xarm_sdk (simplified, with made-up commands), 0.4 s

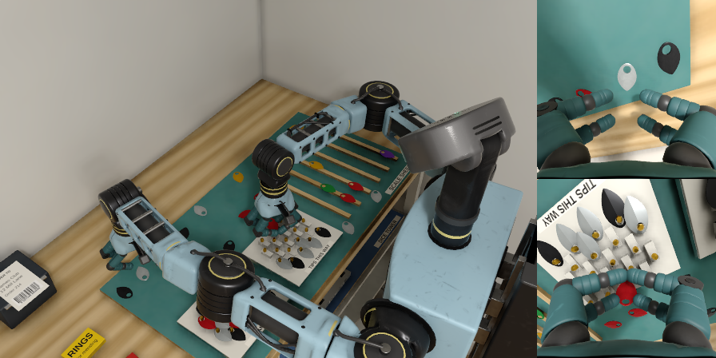R 430 -81 53, -2 2 -100, 58 81 1, 0, tips 19 -6 109, 19 7 109, -19 16 109, -19 -17 109. L 669 133 39, 11 -7 -99, 48 88 -1, 28, tips 19 22 109, 19 -22 109, -19 -22 109, -19 22 109. Base. Camera 6 647 1023, 37 -62 -69, -87 -50 -2
right.set_servo_cartesian([429.7, -80.7, 52.6, 179.7, -1.3, 144.3])
right.set_gripper_position(0)
right.move_thumb(18.6, -5.9, 108.7)
right.move_index(18.6, 7.1, 108.6)
right.move_middle(-18.6, 15.8, 109.2)
right.move_ring(-18.6, -16.5, 109.3)
left.set_servo_cartesian([669.0, 133.3, 38.6, -179.6, 7.7, 151.1])
left.set_gripper_position(213)
left.move_thumb(18.6, 21.9, 109.3)
left.move_index(18.6, -22.3, 109.3)
left.move_middle(-18.6, -21.6, 109.4)
left.move_ring(-18.6, 21.7, 109.4)
base.move(0.0, 0.0, 0.0)

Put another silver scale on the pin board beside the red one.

right.set_servo_cartesian([358.6, -61.6, 44.2, 180.2, -1.7, 172.9])
right.move_thumb(18.6, -4.8, 107.9)
right.move_index(18.6, 5.1, 107.3)
right.move_middle(-18.6, 12.0, 107.3)
right.move_ring(-18.6, -12.7, 107.4)
left.set_servo_cartesian([670.1, 133.5, 32.3, -180.3, 7.8, 151.7])
left.set_gripper_position(212)
left.move_thumb(18.5, 22.3, 109.2)
left.move_index(18.6, -22.9, 109.2)
left.move_middle(-18.6, -21.7, 109.5)
left.move_ring(-18.6, 21.7, 109.5)
base.move(-0.2, 0.2, 0.0)
